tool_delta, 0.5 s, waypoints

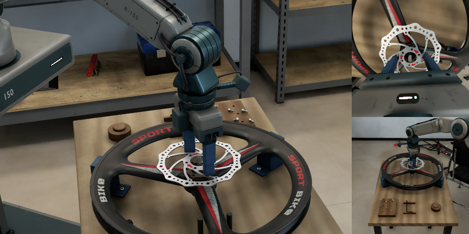R 15 629 923, 0 100 -1, 41 -1 -91, 72. Camera 745, -2 50 86, 100 5 0

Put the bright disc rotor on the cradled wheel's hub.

R500499510500501500491
